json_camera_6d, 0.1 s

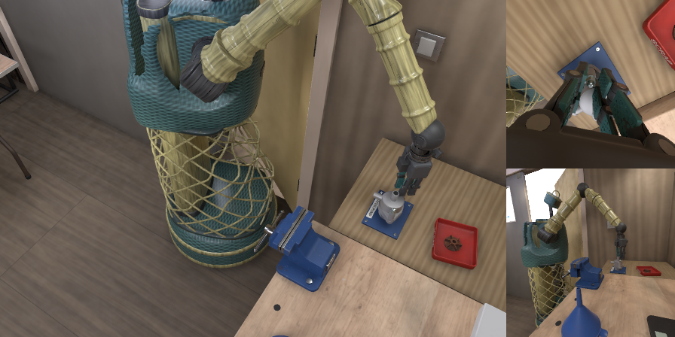R 461 56 1379, 0 64 77, 10 76 -64, 19. Base. Camera 1199, 0 -64 -77
{"arm": {"position": [0.461, 0.056, 1.379], "rotation": [0.994, -0.081, 0.066, 0.105, 0.763, -0.637], "gripper": 0.019}, "base": [0.000, 0.000, 0.000]}

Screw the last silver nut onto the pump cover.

{"arm": {"position": [0.461, 0.056, 1.378], "rotation": [0.879, -0.367, 0.305, 0.477, 0.674, -0.564], "gripper": 0.019}, "base": [0.000, 0.000, 0.000]}
